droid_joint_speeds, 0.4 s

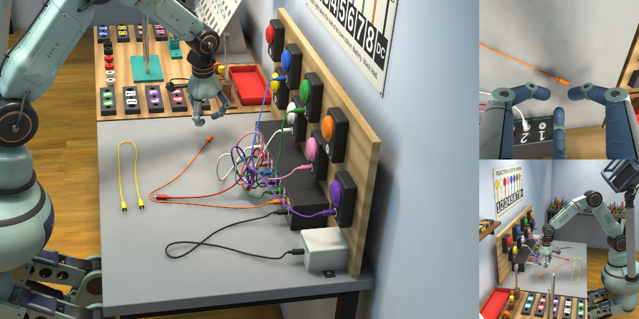R joints -21 19 101 0 43 -37, 463 197 81, 7 10 -99, 53 84 12, 30, tips 0 -23 133, 20 12 133, -20 11 132. Torso joints 105. Base. Camera 202 -1495 988, 18 84 -52, 98 -19 4

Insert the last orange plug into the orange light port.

[0.02, 0.21, 0.07, -0.01, -0.30, -0.03, 0.79, 0.000, 0.000, 0.000, 0.000, 0.000, 0.000, 0.000, 0.000, 0.000, 0.000, 0.000, 0.000, 0.000]
